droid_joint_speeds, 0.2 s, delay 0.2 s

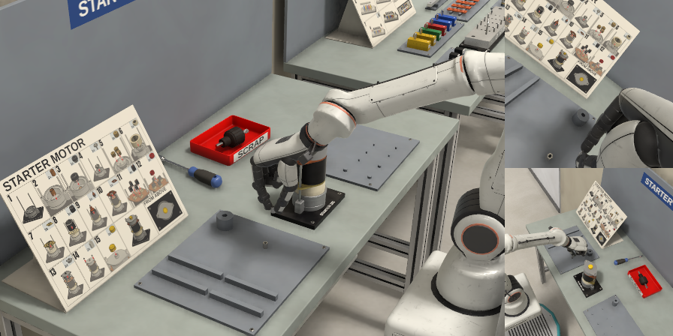R joints -11 -17 134 -23 31 15, 506 86 105, 1 0 -100, 100 0 1, 0, tips 21 54 176, 23 80 178, 9 63 93, -14 58 82, -30 58 74. Torso joints 437. Base. Camera -232 1410 1109, 44 -74 -51, -86 -52 0

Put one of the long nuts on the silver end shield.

[0.14, -0.15, -0.42, 0.08, 0.63, -0.55, 1.00, 0.000, 0.000, 0.000, 0.000, 0.000, 0.000, 0.000, 0.000, 0.000, 0.000, 0.000, 0.000, 0.000, 0.000, 0.000, 0.000, 0.000, 0.000, 0.00]
